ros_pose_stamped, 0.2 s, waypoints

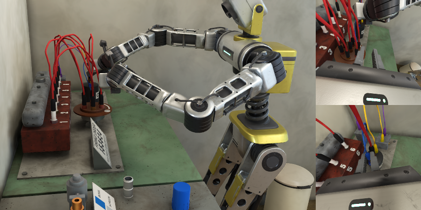R 622 -274 172, 47 -70 -54, -83 -56 0, 12. L 536 -22 201, 6 -91 -41, -100 -7 0, 23. Base. Camera 571 1270 608, -15 -92 -35, -99 14 4
right_pose: {position: {x: 0.6224, y: -0.2744, z: 0.1718}, orientation: {x: 0.774, y: -0.414, z: 0.423, w: 0.225}}
right_gripper: {position: 0.0124}
left_pose: {position: {x: 0.5362, y: -0.0216, z: 0.2013}, orientation: {x: 0.617, y: -0.571, z: 0.395, w: 0.370}}
left_gripper: {position: 0.0228}
base: {forward: 0.0000, left: 0.0000, turn_left: 0.000}

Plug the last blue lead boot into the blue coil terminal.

right_pose: {position: {x: 0.6224, y: -0.2745, z: 0.1669}, orientation: {x: 0.775, y: -0.416, z: 0.421, w: 0.222}}
right_gripper: {position: 0.0002}
left_pose: {position: {x: 0.5361, y: -0.0217, z: 0.2014}, orientation: {x: 0.617, y: -0.571, z: 0.395, w: 0.370}}
base: {forward: 0.0001, left: 0.0000, turn_left: 0.000}
